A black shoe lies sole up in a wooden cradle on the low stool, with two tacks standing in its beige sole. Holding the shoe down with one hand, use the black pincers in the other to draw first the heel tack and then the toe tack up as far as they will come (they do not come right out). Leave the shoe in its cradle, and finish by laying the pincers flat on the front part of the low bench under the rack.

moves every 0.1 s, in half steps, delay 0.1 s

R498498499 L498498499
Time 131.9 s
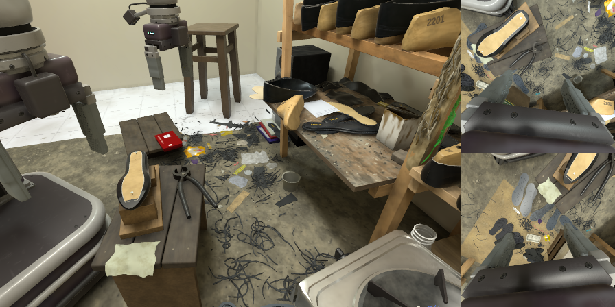C534 R445548316500600500550500586094e388450319 L464550407500600500550500587094e418440405

R498502499 L498502499
R498512499e500514500 L498512499e500514500
R497526501e500528500 L498524499e498528499
R497538501e500540500 L497536501e500538500
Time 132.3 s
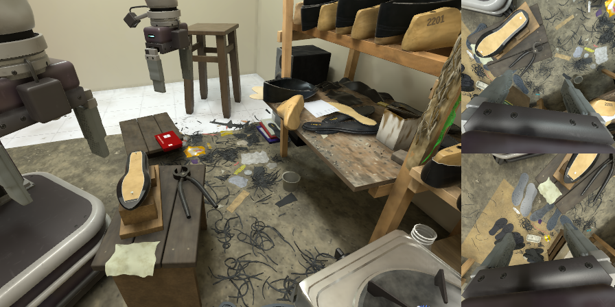C534 R445551316500600500550500586094e388453319 L464553406499600500550500587094e418444405

R500546500e503544499 L499544502e504544500
R500548500e504546500 L500548500e506546501
R498544499e503544499 L498544499e503544499
R498538499e500540500 L498538499e500540500
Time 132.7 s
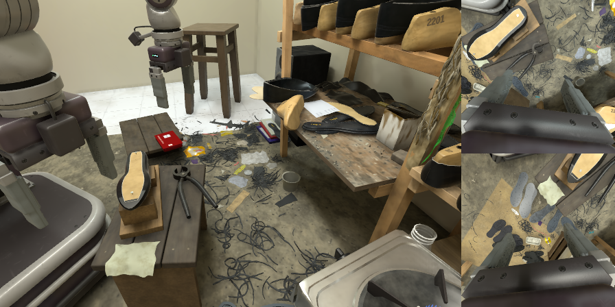C534 R445561316500600500550500586094e389463319 L464563407499600500550500587094e419453405

R498538499e500540500 L498538499e500540500
R498536499e500540500 L498536499e500540500
R497536501e498540499 L498536499e498538499
R497538501e500542500 L500538500e500542500
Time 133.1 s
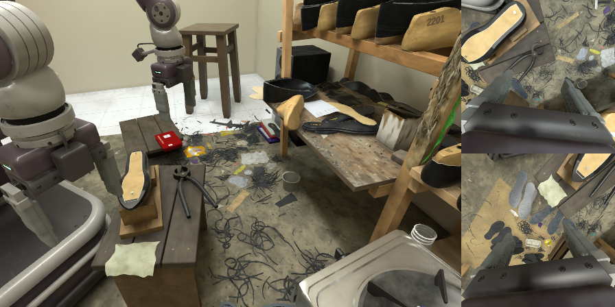C534 R445570316500600500550500586094e389472319 L464572407500600500550500587094e419462405

R498542499e500544500 L500542500e502544501
R500540500e500544500 L498540499e500542500
R500540500e500544500 L498540499e500542500
R498540499e500542500 L497538501e498542499
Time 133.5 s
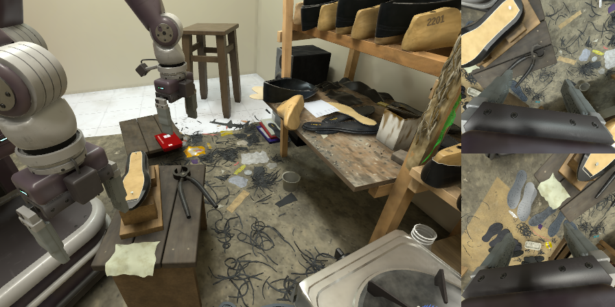C534 R445579316500600500550500586094e389481319 L464581406500600500550500587094e419471405

R498534499e498538499 L497532501e496538500
R498522499e496530500 L500520500e494530499
L500508500
hold
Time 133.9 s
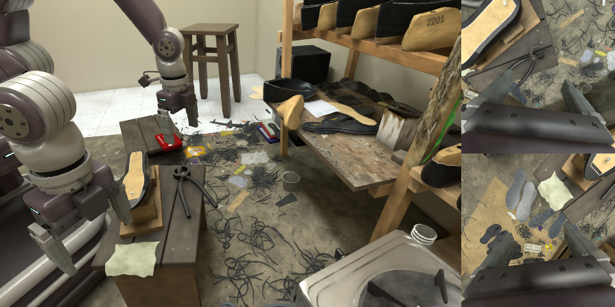C534 R445584316500600500550500586094e388487319 L464587407500600500550500587094e418477405

hold
hold
hold
R499498506501496498500 L498500499500504500500
R498498512502492496460 L497504496500508500468
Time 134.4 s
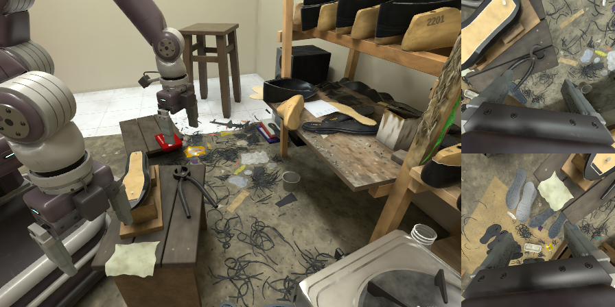C534 R445584316500600500550500587094e388487319 L464587407500600500550500586094e418477405

R497498523502484492460 L496510495500514500500
R495496534504476488460 L496516495501520498500
R494494540505470487500 L494520494501526498500
R493494546506468485500 L493522492500530500500
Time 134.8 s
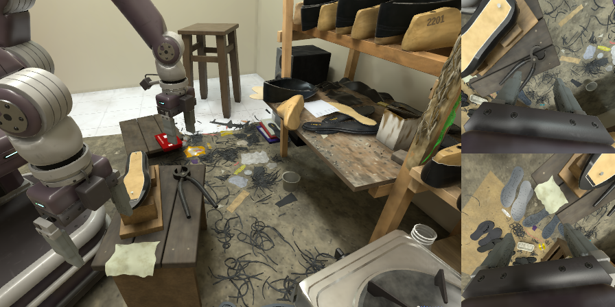C534 R445584322507600503537495593094e385484322 L463590406500600500561500580062e420479405

R492494548506468485500 L493524492500534500500
R492496548508466486460 L493524492498534499500
R492494548508466486467 L493524492498532499500
R492494548506466485500 L493524492501530498500
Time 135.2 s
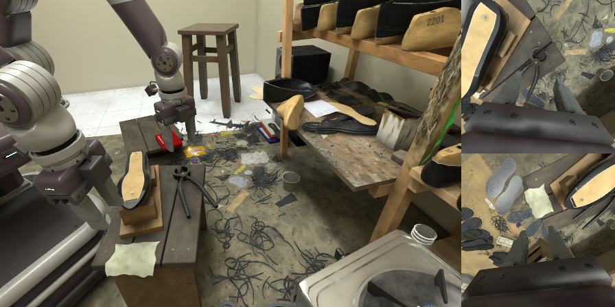C534 R443583333516598510512488599021e381481325 L462595404500600500578500562062e422482404

R494494549506466485500 L493524492501528498500
R492494548506466485500 L494520494500522500500
R492494548506466485500 L496512495500516500500
R491494550508466486500 L497508496500510500500
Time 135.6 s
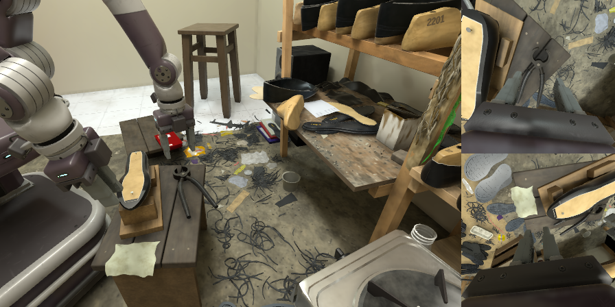C534 R442582344524595519485485598021e378479327 L461600403500600500589500546062e424484403

R491494550508466486500
R491494550506466485500
R491492550506466485500
R490494549506466485500
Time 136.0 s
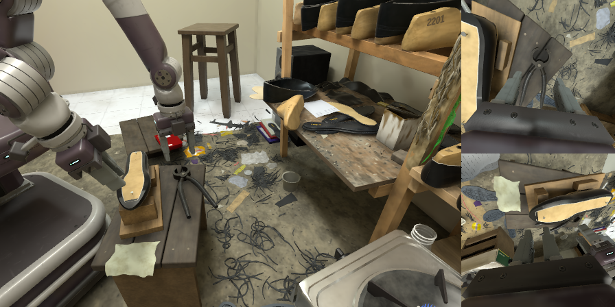C534 R441581355528591529459484590021e375480330 L461601402500600500590500543062e425485403

R491494550506466485500
R490494549506466485500
R490494549508466486500 L498498499
R490496552508466486500
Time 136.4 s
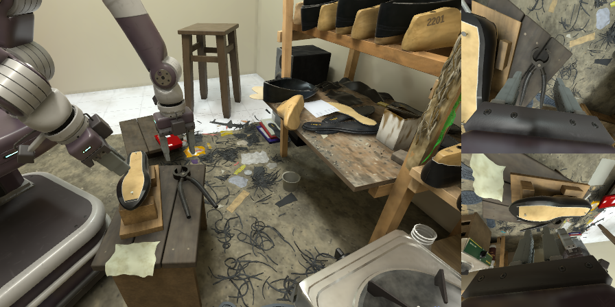C534 R439580366529587540436486576021e373482332 L461601402500600500590500543062e425485403

R489504553506466485500
R488512557506464485500
R487520559506464485500
R486526560506466485500
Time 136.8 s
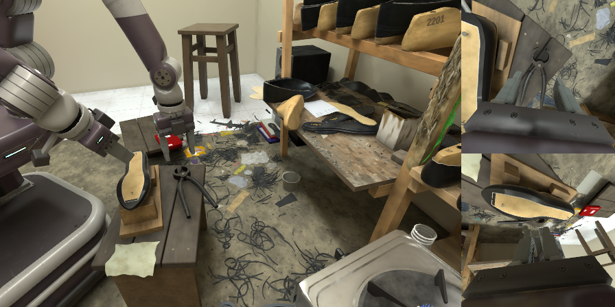C534 R437582378526582551418492556021e373488335 L461601402500600500590500543062e425485403

R485528558506470485500
R487524550507474488500
R490516535505480491500
R495510522503488495500
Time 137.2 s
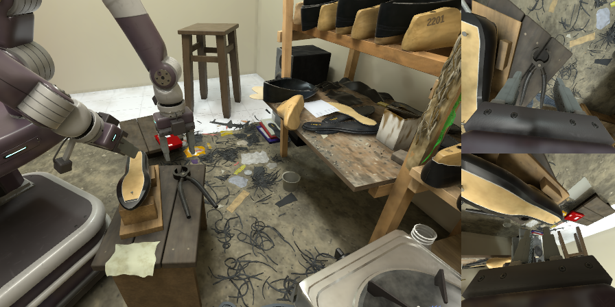C534 R434588390522577559407498537021e375495338 L461601402500600500590500543062e425485403

R497504510501494498500
R498500504
hold
hold
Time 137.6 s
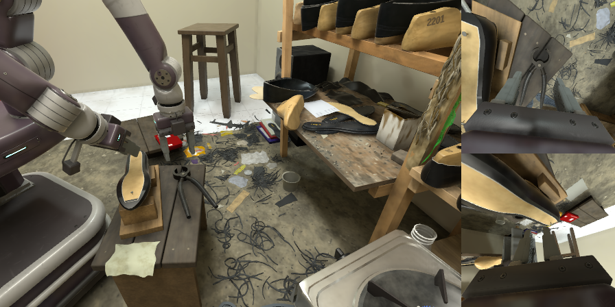C534 R434589392521577561406500533021e375496339 L461601402500600500590500543062e425485403

hold
hold
R498498499 L498496499
hold
hold
R498498499
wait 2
R500504500 L497506501501500498496
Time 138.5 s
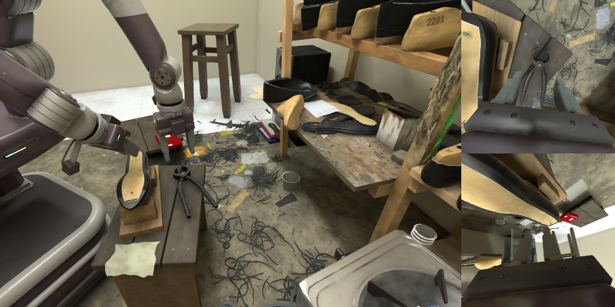C534 R433589392521577561406500533021e375496339 L461601402500600500590500543062e425484403

R501510498 L498518499
R499520497 L501532498
R499526497 L503544499
R499528497 L500550500
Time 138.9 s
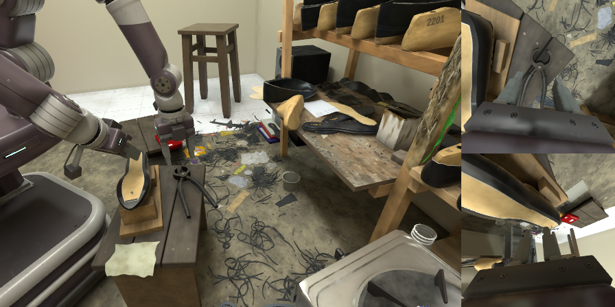C534 R434593391521577561406499533021e376499339 L461608402500600500590500543058e429489403

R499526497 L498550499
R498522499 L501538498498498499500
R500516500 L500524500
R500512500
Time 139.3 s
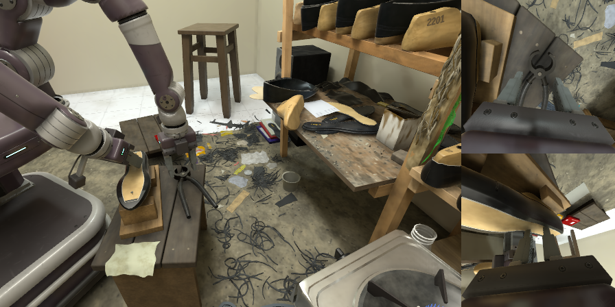C534 R434598391521576561406500533021e378502340 L461617402500600500590500544058e433496403

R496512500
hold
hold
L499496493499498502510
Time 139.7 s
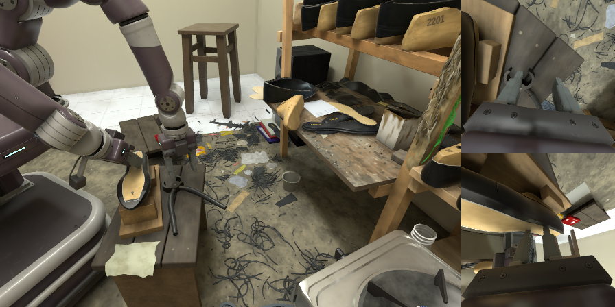C534 R434598391522576561406500533021e378503339 L461617402500600500590500544058e433496403

L496492486498494504500
L493488476495490509500
L488488467493486512500
L490490460492484514500
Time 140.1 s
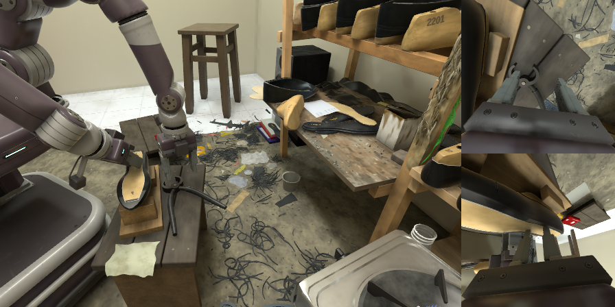C534 R434598391522576561406500533021e377503339 L460615397494600496586507550068e433495401

L491492461492484511500
L493496471493488508500
L494498481496494507500
L497498489
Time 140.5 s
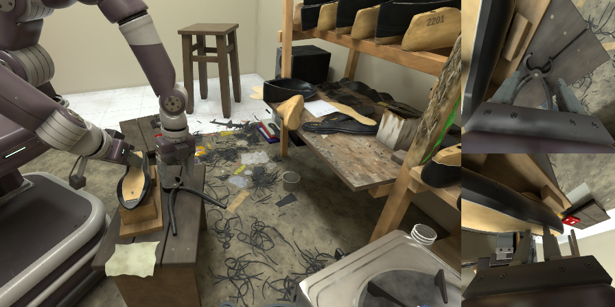C534 R434598391522576561406500533021e377503339 L458615390488599491581515557068e434496398

hold
hold
hold
L500498500500498500500
L500500500
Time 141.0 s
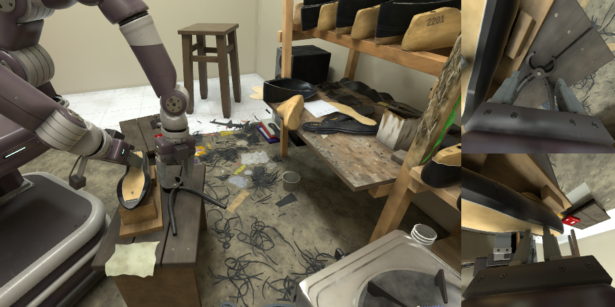C534 R434598391522576561406500533021e377503339 L458615390487599491580516558068e434496398

R498514499 L500506500
L498512499500502500500
R496516500 L497520496
R496518500 L497526496
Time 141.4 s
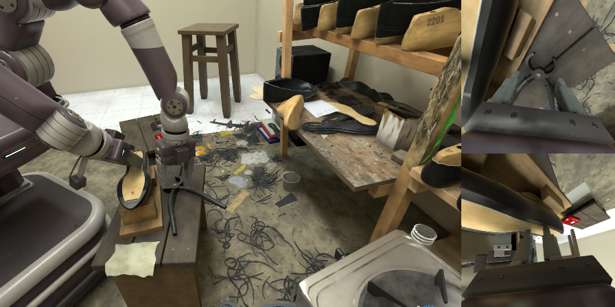C534 R434598391522576561406500533021e378503339 L458617390487599491581516557068e436498398

L499526497
L500522500
L502518501
L502514501501500498471
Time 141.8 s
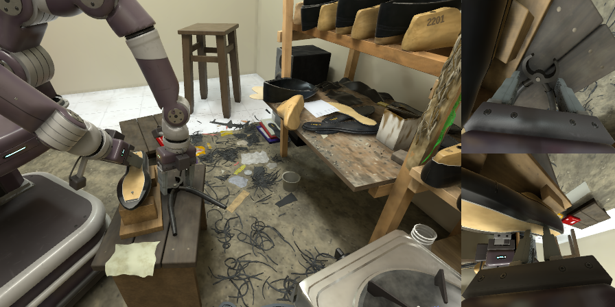C534 R434598391522576561406500533021e377503339 L458622389487599491580516557068e438502398

L502516501
L502518501499500497460
L502518501500500496460
L502518501503500495460
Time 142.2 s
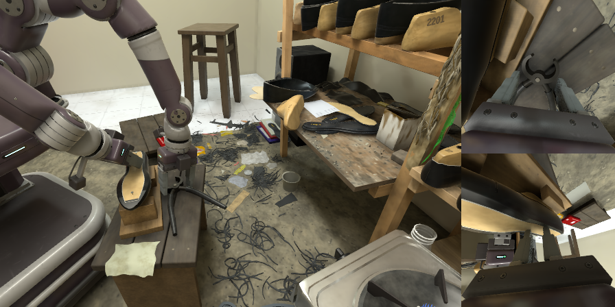C534 R434598391522576561406501533021e377503339 L458622389485598489580519557069e438503398

hold
L503516504503502495490
R502502501500500500500 L500506500502500501490
L498500499502500501490
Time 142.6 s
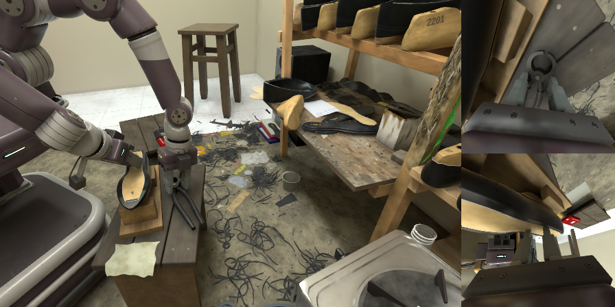C534 R434598391522576562406501533021e377503339 L458622389484598488580520556035e438503399

L502500501502500496490
L498504499503500499490
L500502500503500499490
L498506499501498498519
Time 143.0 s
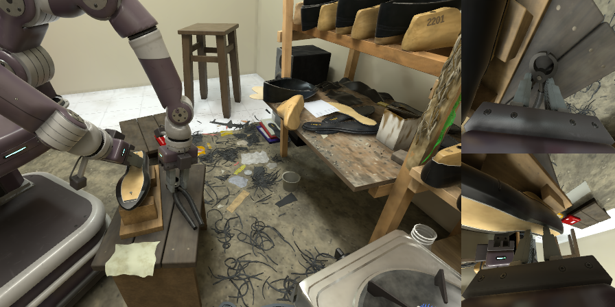C534 R434597391522576562406501533021e377503339 L458621389485598489580519556024e438502399

R498504499
R498508499 L500500500501500498500
R498512499
R498518499 L500498500501502498500
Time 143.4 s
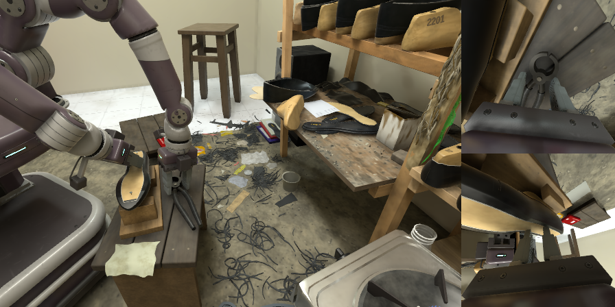C534 R434597391522575562406501533021e377503339 L458622389485598489580518557047e438503398

R498520499 L500500500506506494500
R498522499 L502502501509508487500
L501504503511512483500
L499504502511512483500
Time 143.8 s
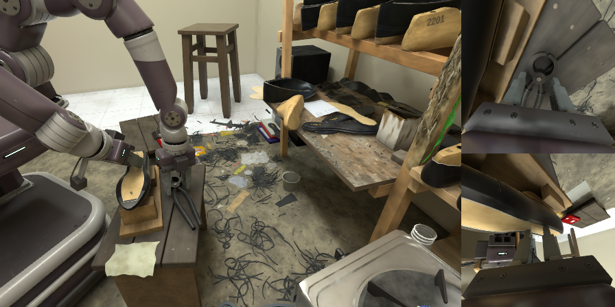C534 R434597391522575562406501533021e377503339 L458623389493600496585508552047e437502396

L499508502509510487500
L500510500507508490500
L500510500503504495500
L501508498
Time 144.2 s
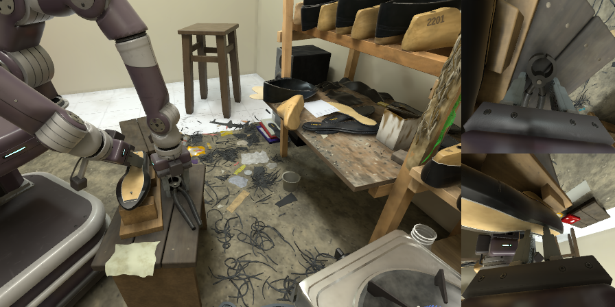C534 R434597391522575563406501533021e378504339 L458625390501600501588499548047e436502393

L500510500500500500460
L500510500500500500460
L504510502501498498460
hold
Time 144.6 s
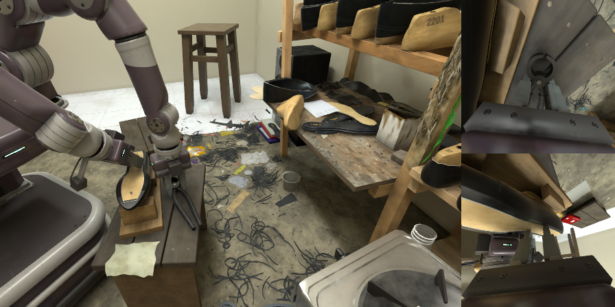C534 R434597391522575563406501533021e378504339 L458625389500600500588500548029e436502393

L504508502
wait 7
L504502502
R498524499 L504492502
R496526498 L504474505
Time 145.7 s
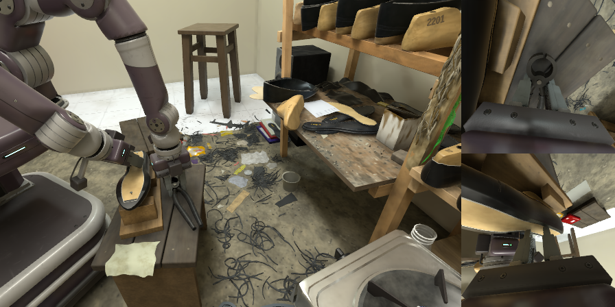C534 R434597391522575563406501533021e377504339 L458625389500600500588500548029e435501393

R496528498 L503456504502500496500
R496530498 L504442509503500490500
R496532498 L508434515504500484500
L509432525506500476500
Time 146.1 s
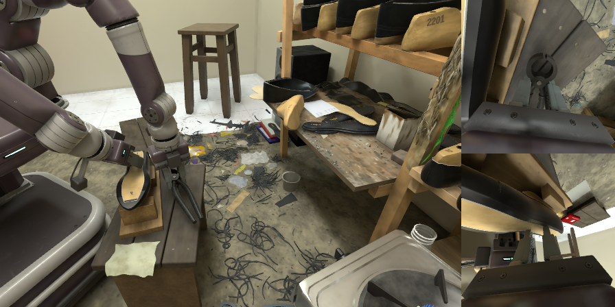C534 R434597391522574563406501533021e378504339 L459615391506600503587493548029e428492395

L511432531509500471500
L512432533513500468500
L511434535513502468500
L507440533507504470500e415484518
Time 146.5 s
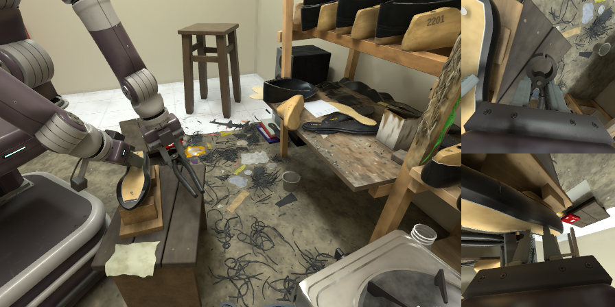C534 R434597391522574563406501533021e378504339 L461600399528595511583470546029e406486399

L504450527501504478500
L496464516491510488500
L488478509481516497500
L481486506474518502500
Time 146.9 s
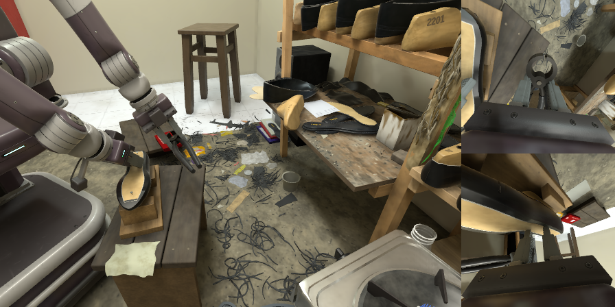C534 R434597391523574563406501533021e378504339 L461590404542590506581459542029e399479403

L478490502470518504500
L479492500469520506500
L481492501469520506500e525492538
L481490501469520506500
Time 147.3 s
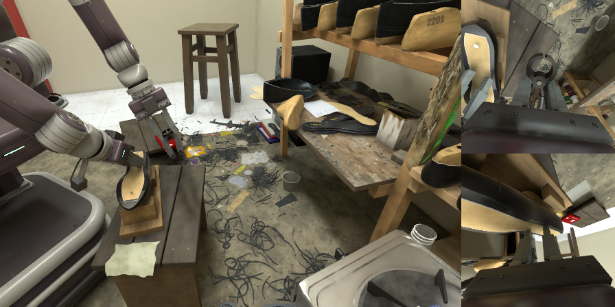C534 R434597391523574563406501533021e378504339 L456588405538591481589471536029e404474411

L478488502468522508500
L478490502468522508500
L478490502469520506500
L479490505471520507500
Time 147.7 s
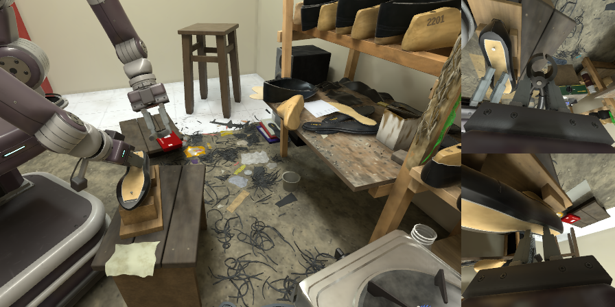C534 R434597391523574563406501533021e378504339 L451586405527585455595483526029e409475420

L479488505471522507500
L478488504468522508500
L478488504468520508500
L479488505469520506500
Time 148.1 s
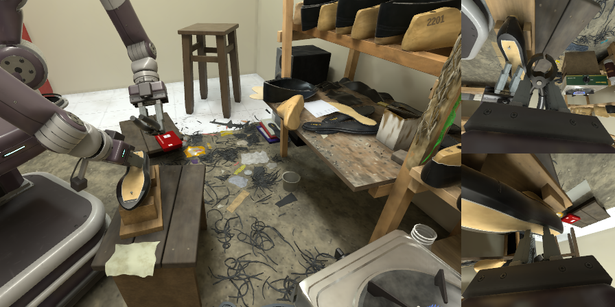C534 R434597391523574563406501533021e378504339 L445584406513574434599493512029e414480430

L478488506469522506500
L478488506469522506500
L478486506469522506500
L477486508469520506500
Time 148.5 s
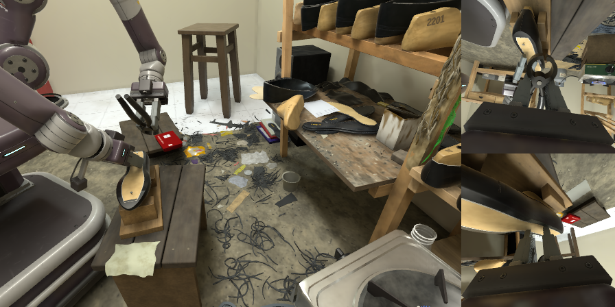C534 R434597391523574563406501533021e378504339 L440582408497558418600499496029e419487438

L476486507468520508500
L477490506470522509500
L480494503471522507500
L483500498469522506500
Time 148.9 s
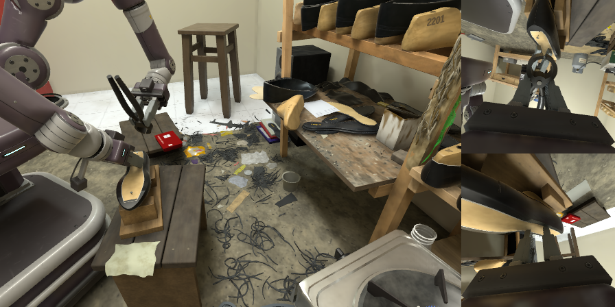C534 R434597391523574563406501533021e378504339 L434579409480538410598503479029e424497444

L486506492469520506500
L488512489474518506500
L491514488477516506500
L493512492484512505500
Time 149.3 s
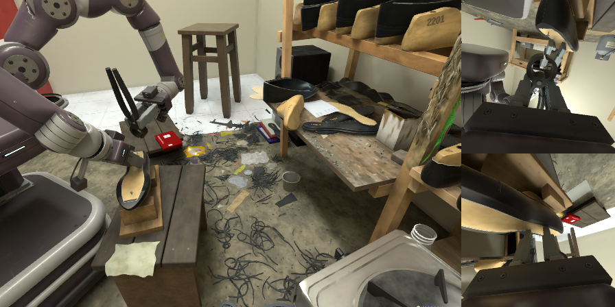C534 R434597391523574563406501533021e378504339 L431581408464517408593501464029e432510446

L497508494489508503500
L498502495495504502500
hold
hold
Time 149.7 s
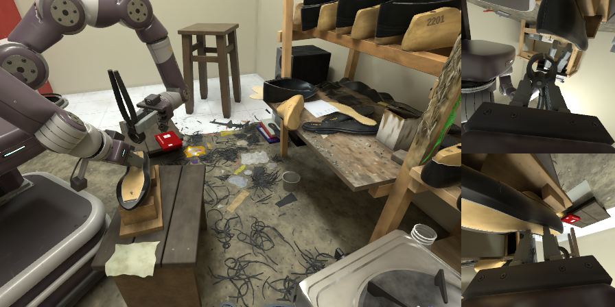C534 R434597391523574563406501533021e378504339 L430583407459509409591500459029e434514445

hold
hold
hold
L503500499
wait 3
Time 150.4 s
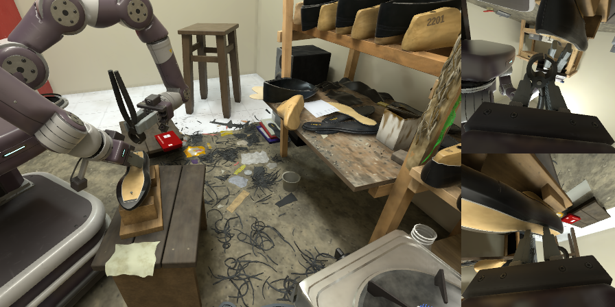C534 R434597391523574563406501533021e378504339 L430583407459510409591500459029e434514445

L502504496
L501510494
L500516491
L501520489
L500520491
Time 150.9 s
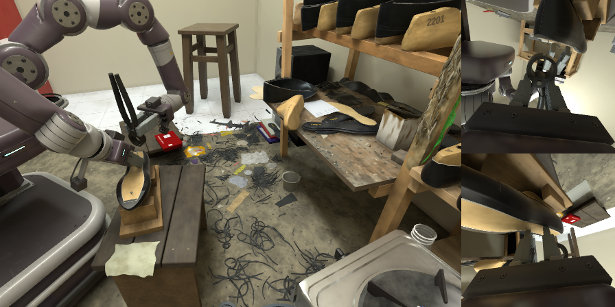C534 R434597391523574563406501533021e378504339 L430586405459510409591500459029e435517445

L499518493
L499512493
L499508493
L499504493
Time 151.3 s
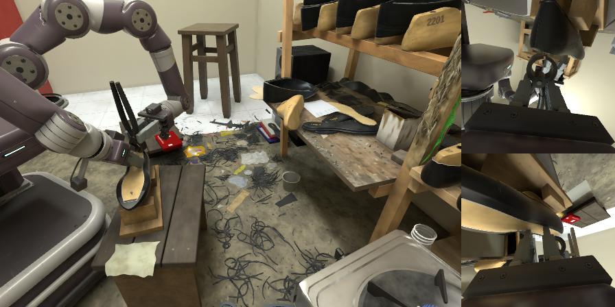C534 R434597391523574563406501533021e378504339 L430589404459510409591500459029e436519445

L499502490
L498502487
L497502485
R497532501 L495502484
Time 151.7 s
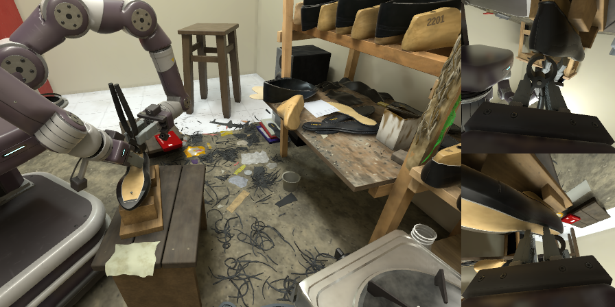C534 R434598391523574563406501533021e378504339 L430589403459511409591500459029e436519444

L495502484
L495502484
hold
hold
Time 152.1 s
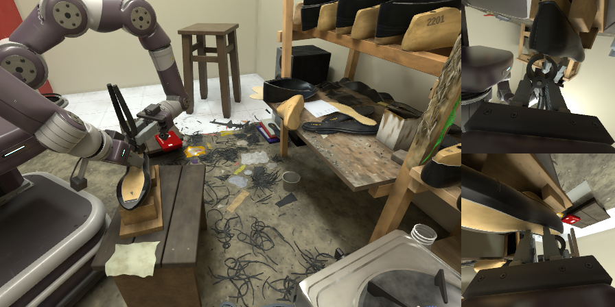C534 R434598391523575563406501533021e378504339 L430590403459512410591500459029e436518444

L498502487
L499500493
L499496493
L499492493
R496532500 L499488493
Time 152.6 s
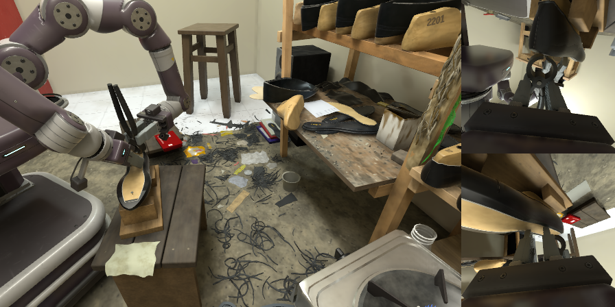C534 R435598391523575563406501533021e378504339 L430589403459512410591500459029e436518444

L499484493
L498478492
R496532500 L497474494
L498476495
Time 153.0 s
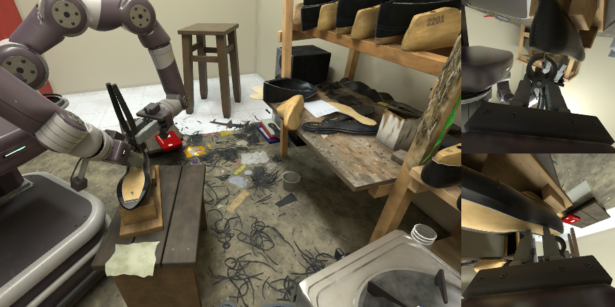C534 R435597391523575563406501533021e377504339 L430588403459513410591500459029e435516443

L499478493
hold
hold
L498484495
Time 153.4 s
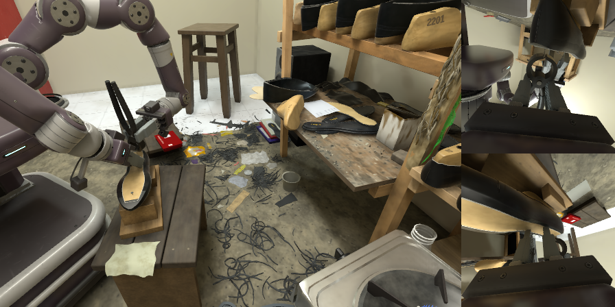C534 R435597391523574563406501533021e377503339 L430587403459513410591500459029e435515443

hold
hold
L498482495
L498480495
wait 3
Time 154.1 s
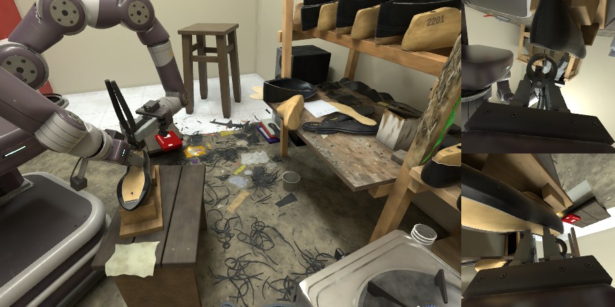C534 R435597391523574563406501533021e377503339 L430587403459513410591500459029e435515443

L498486495
L498488495
L499494497
L501498498
R496530500 L504498502
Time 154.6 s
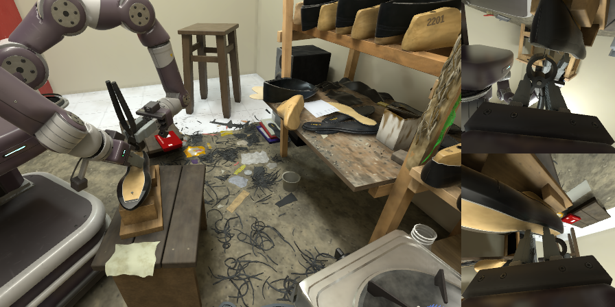C534 R435597391523574563406501533021e378504339 L430587403459511410591501459029e435516444

R496526500 L505500507
R496518500 L509498512
R496508498496502503500 L515494515
R499496497496506503500 L523486512
